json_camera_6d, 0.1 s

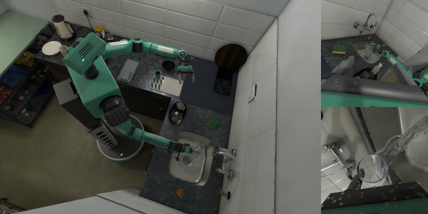R 292 363 1320, 93 30 22, -27 14 95, 60. L 204 -193 1258, 16 98 -7, -90 12 -42, 110. Base. Camera 2223, 4 -42 -91
{"right": {"position": [0.292, 0.363, 1.320], "rotation": [-0.251, 0.945, -0.208, -0.274, 0.136, 0.952], "gripper": 0.060}, "left": {"position": [0.204, -0.193, 1.258], "rotation": [0.406, -0.130, -0.905, -0.900, 0.118, -0.420], "gripper": 0.110}, "base": [0.000, 0.000, 0.000]}

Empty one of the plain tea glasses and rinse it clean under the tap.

{"right": {"position": [0.295, 0.359, 1.309], "rotation": [-0.304, 0.952, 0.031, -0.146, -0.078, 0.986], "gripper": 0.050}, "left": {"position": [0.204, -0.193, 1.257], "rotation": [0.406, -0.131, -0.905, -0.900, 0.118, -0.421], "gripper": 0.110}, "base": [0.000, 0.000, 0.000]}
